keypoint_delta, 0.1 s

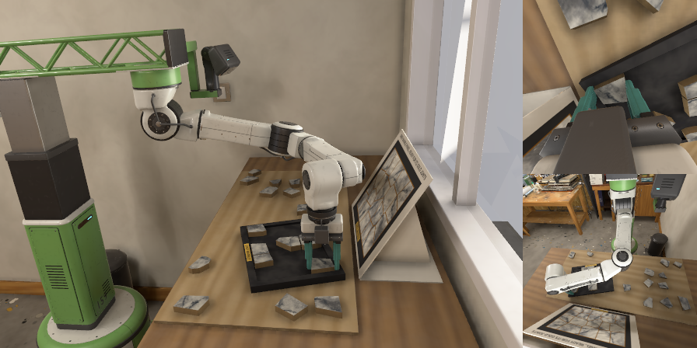R 111 560 857, 0 100 0, -99 0 16, 55. Base. Camera 605, -3 35 94, 100 7 0

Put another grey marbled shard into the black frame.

R500500500515500498485501502 B500500500
